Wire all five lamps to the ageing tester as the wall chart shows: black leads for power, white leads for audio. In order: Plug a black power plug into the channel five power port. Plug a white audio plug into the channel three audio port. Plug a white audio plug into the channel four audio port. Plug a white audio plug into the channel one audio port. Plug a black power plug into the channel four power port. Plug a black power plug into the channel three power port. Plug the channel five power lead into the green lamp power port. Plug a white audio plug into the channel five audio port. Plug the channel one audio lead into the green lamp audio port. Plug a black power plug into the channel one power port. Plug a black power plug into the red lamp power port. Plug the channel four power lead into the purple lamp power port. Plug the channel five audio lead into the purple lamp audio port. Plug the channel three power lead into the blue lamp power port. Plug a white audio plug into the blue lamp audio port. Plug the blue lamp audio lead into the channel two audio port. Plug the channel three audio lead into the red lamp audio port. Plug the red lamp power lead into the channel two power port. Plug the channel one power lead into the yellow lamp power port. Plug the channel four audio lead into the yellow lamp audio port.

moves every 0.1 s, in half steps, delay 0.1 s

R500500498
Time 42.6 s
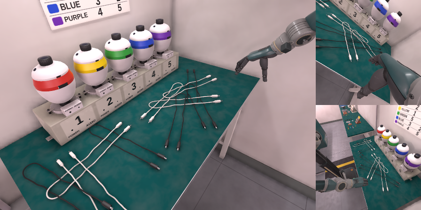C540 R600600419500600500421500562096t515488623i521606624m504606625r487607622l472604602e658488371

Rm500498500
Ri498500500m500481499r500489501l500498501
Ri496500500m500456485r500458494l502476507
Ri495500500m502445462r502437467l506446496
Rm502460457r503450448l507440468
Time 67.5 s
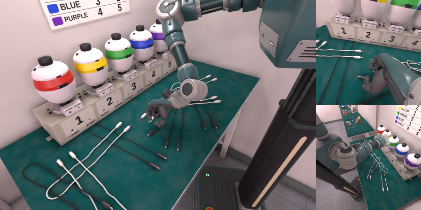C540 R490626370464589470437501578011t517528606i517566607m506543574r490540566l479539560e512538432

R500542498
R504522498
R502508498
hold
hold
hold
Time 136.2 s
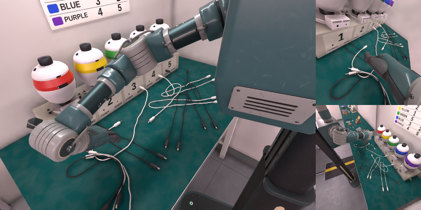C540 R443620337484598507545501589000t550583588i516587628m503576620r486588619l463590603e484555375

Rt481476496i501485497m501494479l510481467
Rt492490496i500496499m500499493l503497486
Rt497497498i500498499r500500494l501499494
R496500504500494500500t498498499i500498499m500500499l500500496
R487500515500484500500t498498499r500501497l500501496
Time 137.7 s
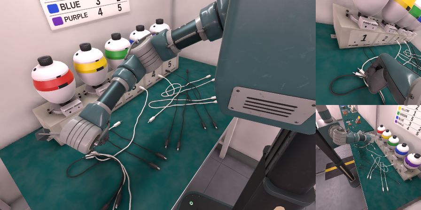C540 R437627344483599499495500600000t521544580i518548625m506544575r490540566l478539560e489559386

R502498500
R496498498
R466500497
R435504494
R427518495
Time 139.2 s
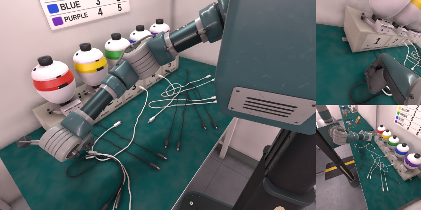C540 R423633343483598499494500600000t521544580i518548625m506544575r490540566l478539560e486558375

R502512500
R500508500
R502500500
R502498498i499501500
hold
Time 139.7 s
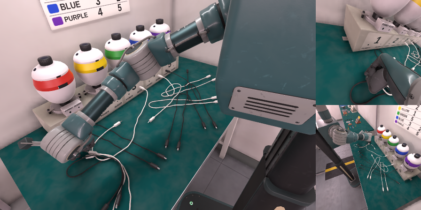C540 R423634343483598499494500600000t521544580i518547624m506544575r490540566l478539560e486559375

hold
Ri500499500
Ri500499500
R504500500i500501500
R512500501500502500500i500501500
R520500502i500501500e511514513
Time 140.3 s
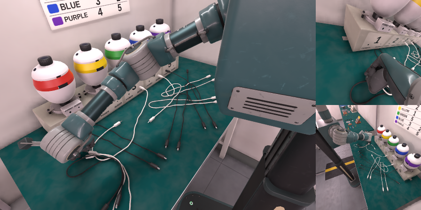C540 R423634343483598499494500600000t521544580i517547624m506544575r490540566l478539560e486559375

R524498502e513520513
R522500498i500502501e513520511
R516500495i500502501
R509500489
R506500483i499501500
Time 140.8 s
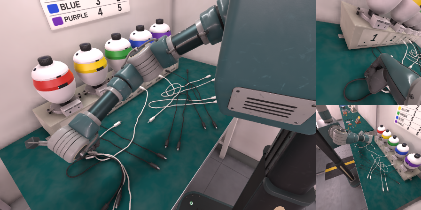C540 R428634343482598499495500600000t521544580i518547624m506544575r490540566l478539560e489562378

R507500485
R510500497
R513498509
R515498513
R517498510i500502501
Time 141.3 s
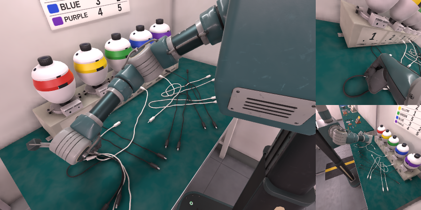C540 R430634342483598499495500600000t521544580i518546624m506544575r490540566l478539560e489563378

R519500508
R518500504
R518500502
R518500498
R513500493i499501500
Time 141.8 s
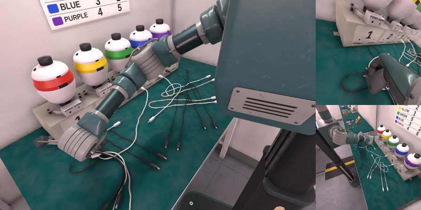C540 R434634344482598499495500600000t521544580i518548624m506544575r490540566l478539560e490563382

R508500483
R504500476
R501500472
R501500472
R503498470i499503501
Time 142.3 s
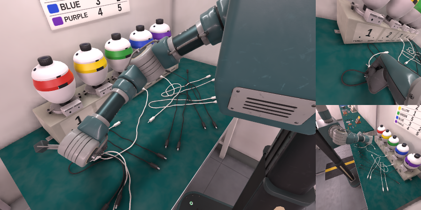C540 R435634339483598499495500600000t521544580i517546624m506544575r490540566l478539560e490564379

R503498472
R503500472i499503501
R503500472
R504494476
R503478488i500499500
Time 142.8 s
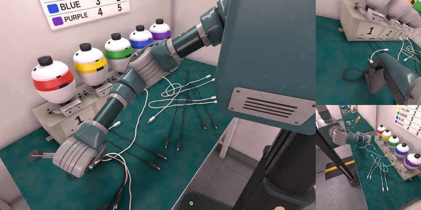C540 R436634332483598499495500600000t521544580i517550625m506544575r490540566l478539560e489564374

R500456504i500498499
R499432512
R501428512
R503452506
R502484502
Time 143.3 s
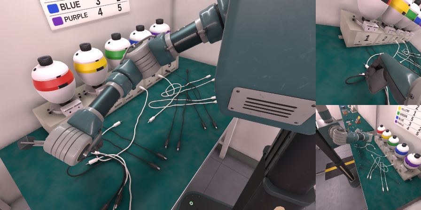C540 R436621333482598499495500600000t521544580i517549624m506544575r490540566l478539560e487559377

Ri500499500
hold
hold
hold
hold
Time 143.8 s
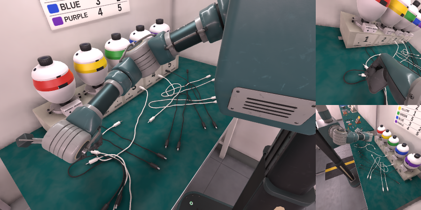C540 R436620333483598499495500600000t521544580i517548625m506544575r490540566l478539560e486559378

Rt499500504i499505502
Rt498496522i498521504
Rt496476540i498541503
Rt495452537i499547499l501500500
Rt496450519i500538495
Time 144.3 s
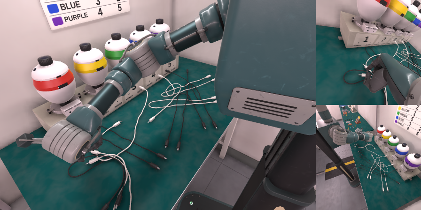C540 R436620333483598499495500600013t518532613i515577629m506544575r490540566l478539560e486559378

Rt498469503
Rt499486498
Ri500506498
hold
hold
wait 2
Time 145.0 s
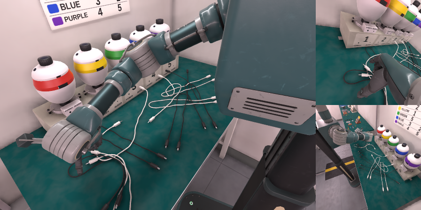C540 R436620333483598499495500600070t515488623i515603625m506544575r490540566l478539560e486559378

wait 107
R503510514501508506500t500507502i500498501
R507522528501518516500t500512502i500492501
R510532537502532526500t501514500i500488501
R509534535503542534500t500511496i500489496
R509534533505542536500t500509492i500490491
R507534528507536531500t500511485i500489484
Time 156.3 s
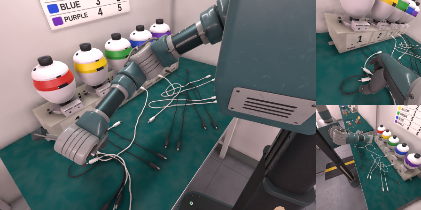C540 R436626341465594507519500598046t515505622i515588624m506544575r490540566l478539560e491565379

R504534520506524520500t501510486i501489486
R503530514503512510500t501511490i501490491
R503520506t501511496i501490498
Rt501507499i501495500
Rt501508500i501495500
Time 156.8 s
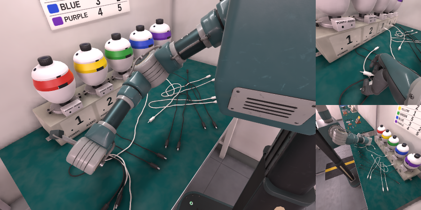C540 R437633345456588515533500595022t516521607i517572608m506544575r490540566l478539560e493569378

Rt500500499i501497499
Rt500505498i502490496m500500497r500500498l501501498
Rt500497500i500498500m500500499r500500499l501500500
Rt500502500m500500501r500500501
Rt500505499i500496500m500500501r501500500l500500501
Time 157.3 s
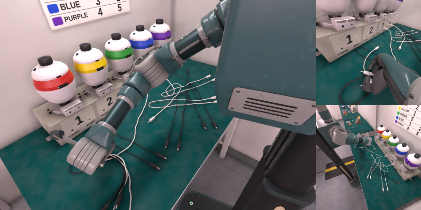C540 R437633345456588515532500595011t517527606i518563606m506544573r490540565l479539558e493569378

Rt501513495i502487494m500500497r500500497l500500498
Rt500501500i500499500m500500501r500499500l500501500
Rt500496502i499507503m500500501r500500501l500500501
Rm500500502r500500502
Ri499504501
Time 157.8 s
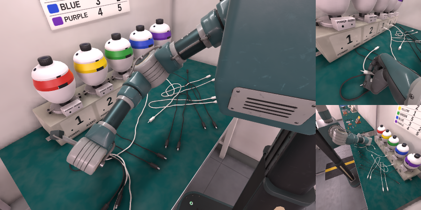C540 R437633345456588515532500595006t517531605i518561607m506543574r490540565l479539559e493569378

hold
hold
R502500500
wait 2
R498500500i500501500
R478498506498494500500t500498500i500502500
R457498512498488500500
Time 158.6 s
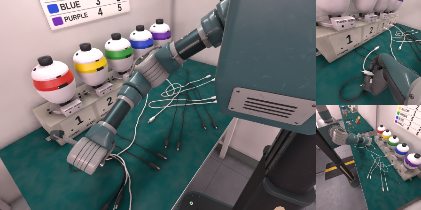C540 R436633346456588515532500595011t517528606i517566608m506543574r490540566l479539560e493569378

R457508518500488500500
R473522517
R497518508
R514508499
R529500493
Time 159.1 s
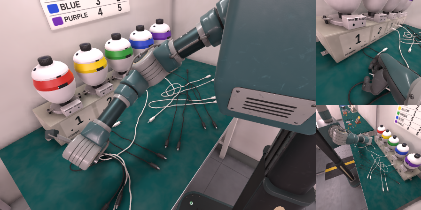C540 R429636349455588512526500597014t517526606i517567608m506543574r490540566l479539560e492567378

R535500491
R535500491500498500500
R531500491t500502500i500498500
R525500492500500500500t500503499i500497499r500500499l500500499e511512505
R521500492t499506498i501494498m500500497r500500497l500500498
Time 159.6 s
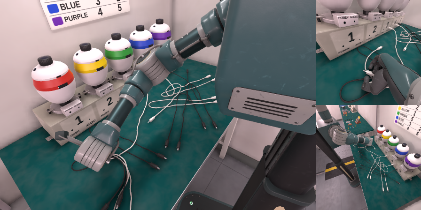C540 R437636347455588511525501597012t519527606i517566608m506543574r490540566l479539560e493568381

Rt499508498i501492497l501500497
Rt499498501i500501501m500500501r500500501l501500501
Rt499495502
hold
Rt498496501
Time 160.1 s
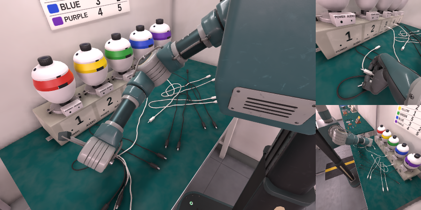C540 R439636346455588511526501597009t518530606i518564608m506543574r490540566l479539559e495570381

Rt498496502
hold
hold
hold
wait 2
R504504500502504500500t499498501
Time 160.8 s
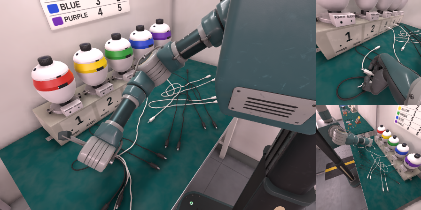C540 R439636347455588511526501597012t517528607i518565608m506543574r490540566l479539560e495570382

R508504501502510500500
R508506501502512500500
R506510499t498500500
R504514498t497500500
R500500500t497501500
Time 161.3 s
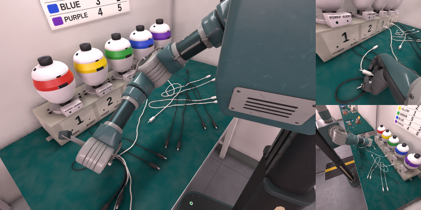C540 R440636347455588514532501595013t519527607i518565608m506543574r490540566l479539560e495570380

R500498500t496500501
R500498500t496500501
Rt497500501
hold
Rt498501500
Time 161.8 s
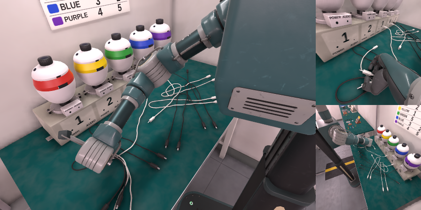C540 R440636347455588514532500595012t517527607i518565608m506543574r490540566l479539560e495570381

hold
R502502498
Rt500503500i500497500
Rt500505500i500495500
Rt500505500i500495500
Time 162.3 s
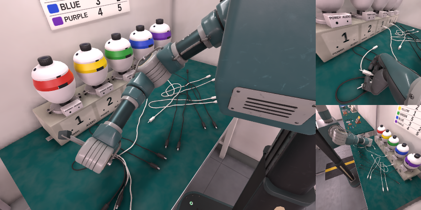C540 R440636347455588515532500595010t517529607i518565608m506543574r490540566l479539560e495570381

R502502498t500503500i501495500
Rt500502500i501495500
Rt500502500i501495500
Rt500503500i500500499
Rt499504499
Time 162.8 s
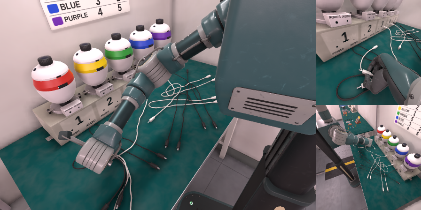C540 R440636347456588515532500595002t518534607i519557609m506543574r490540566l479539560e495570380

Ri500501499
Rt500504499
hold
Rt500504500
Ri500499500
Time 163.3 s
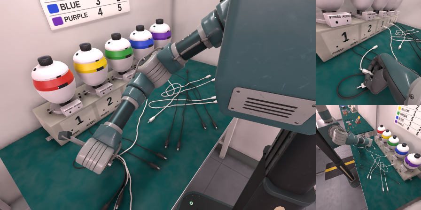C540 R440636347456588515532500595000t518536607i519560608m506543574r490540566l479539560e495570380

hold
Rt500504499
Rt500504499i500499499
Rt500504499
Rt500501498i500496498
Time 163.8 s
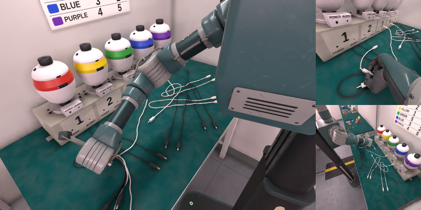C540 R440636347455588515531500595000t518538608i518561609m506543574r490540566l479539560e495570380

Rt501505496i501492497m500500498r500500498l500500498
Rt501509493i502489494m500500497r500500497l500500497
Rt502512492i503488493m500500497r500500497
Rm500500497r500500497l501500497
R502498500m500500497r500500497
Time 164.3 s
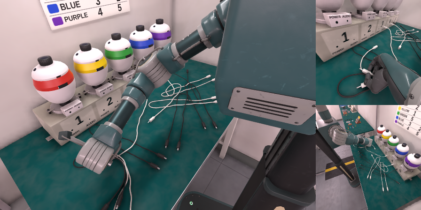C540 R440636347455588515531500595000t518538607i519559608m506543571r490540563l479539557e495570380

R502486500m500500497r500500497l501501498
R500470500t501511493i499489494m500500497r500500497l500500498
R500448498m500500497l500500498
R502436498m500500497r500501497l500500498
R502452498
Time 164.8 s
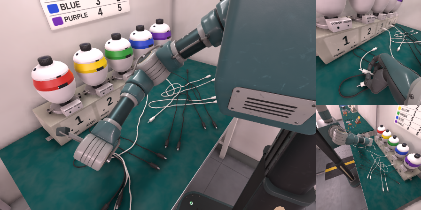C540 R440631347455588515531500595000t517538606i519559608m506544567r491540559l479539554e494568382

R502480500m500501498l500501499
Rm500501498r499501499l500501499
hold
hold
Rr500502499l500501499
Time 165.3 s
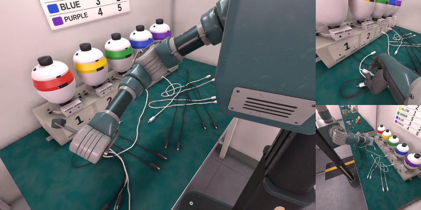C540 R440625347455588515532500595000t517538607i518559608m506545563r490541557l479541552e493566384

hold
R500498496
hold
hold
hold
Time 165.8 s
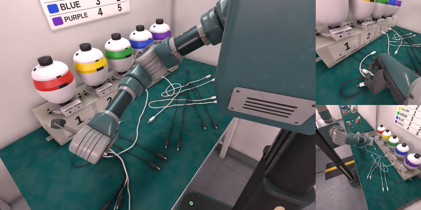C540 R440624347455588515531500595000t517538607i518559608m506545563r490543556l478542551e492566383

R491484515500504500500
R488472523500512498500e481464512
R514478505498528496500e459436492
R552494471497544494500e450430462
R575502447497558494500e458448442
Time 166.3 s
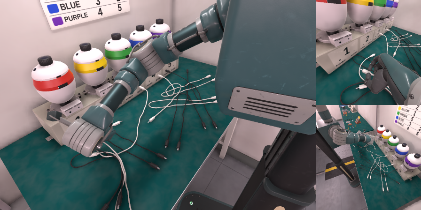C540 R441621349459589519543501590000t517538607i518559608m506545563r490543556l478542551e486556382

R579504440497566492500e472472436
R575506439495572492500e487492445
R571508441493574493500e498510458
R569508443491574495500e510528475
R571508443491572495500e517536490
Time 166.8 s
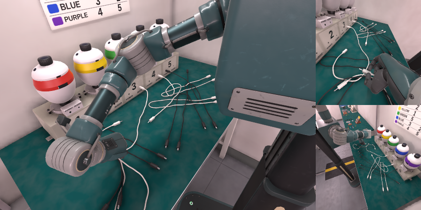C540 R458622337477591533582500558000t517538607i518559608m506545563r490543556l478542551e483553371

R571508443490572497500e522544502
R571510445490572497500
R573514445490568499500
R575518445492564499500
R568526449492552501500
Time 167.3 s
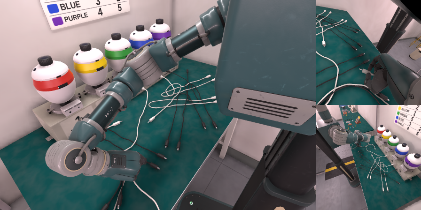C540 R476625323500594533600500500000t517538607i518559608m506545563r490543556l478542551e488564372

R556534459494542501500
R534538475496526500500
R515538489498514500500
R504530498
R502520498t502510495i502491495
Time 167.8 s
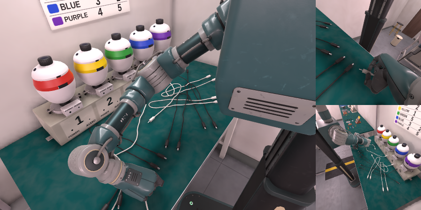C540 R487633314510596528595499469000t517538607i518559608m506545563r490543556l478542551e495573374

R502510498t501504498i501496498
R502506498t500499500i499500500
R500504500t500498500i499501500
Rt500497500i499503500
Rt500497500i500503500
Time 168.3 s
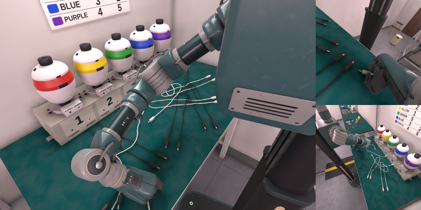C540 R487636314510596527595499469000t517537607i518560608m506545563r490543556l478542551e496574374

Rt500494500i500505500m500500501r500500501l500500501
R502494498t500492502i499505500m500499505r500498504l500499504
R502486500t500494501m500500506r500499503l501497504
R502478500t500497500m500500506r500498506l500499504
R502472500m500500506l500500503
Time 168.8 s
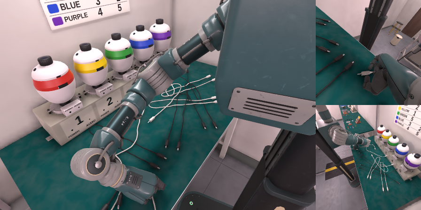C540 R487635314510596527595499469011t517528608i517566608m506544567r490542559l478540554e495573374

R502480498r500500504l500500503
Rm500500503r500500502
R502498500r500500502l501500502
Rr500500502
Rr500500502
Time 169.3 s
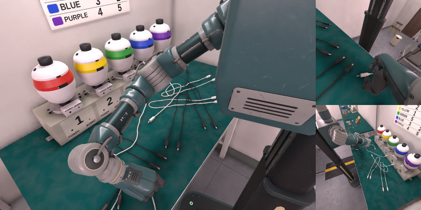C540 R487631314510596527595499469013t517528607i517567608m506544574r490541565l479539558e495572375

Rl500499501
Rt501502499i501497499
R502484498502496500500t501503499
R502466498504490500500t500501500i500498500
R502468498508474499500t500502499i500498499r500500499
R502488500514456497500t500499500i499500500r499500500
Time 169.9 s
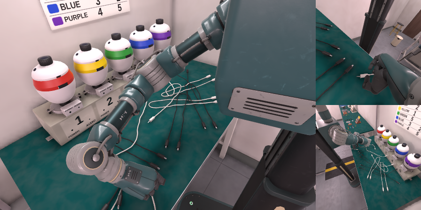C540 R487628314509595529596500471009t517530606i518564607m506544574r490540566l478539560e494571375

R504506498520446498500t500501499i500498499e486492433
R504516498520444500500t500500501i500500501e495502430
R506520497518450502500
R504520498514458503500r501500500
R502522498508474501500
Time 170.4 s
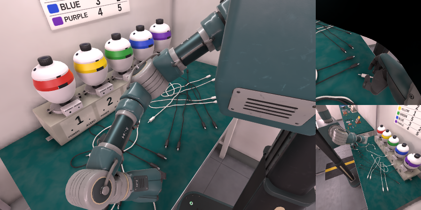C540 R487629315495590543599500513008t517530607i518564608m506544574r489540566l478539560e491569361

R502524500504488502500
R502518502
R502508500
hold
hold
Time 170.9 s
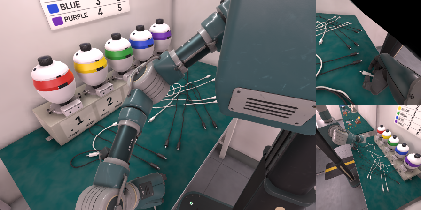C540 R487633315488588545597500525009t517530607i518564608m506544574r490540566l478539560e491569357

hold
R504502500
R504504500e506508501
R504508500e508512499
R502510500500500498500e508510499
R502512500e508508497
R502512500e508508497
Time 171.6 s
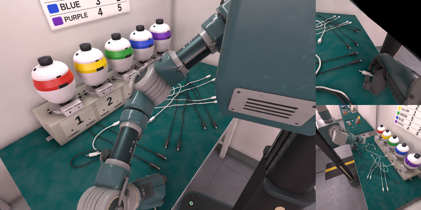C540 R488635315489588545597500525009t517530607i518564608m506544574r490540566l478539560e492571356

R502512500e508508497
R502512500e506508497
R502512500e506508497
R502512500e508508497
R502500500t500499500
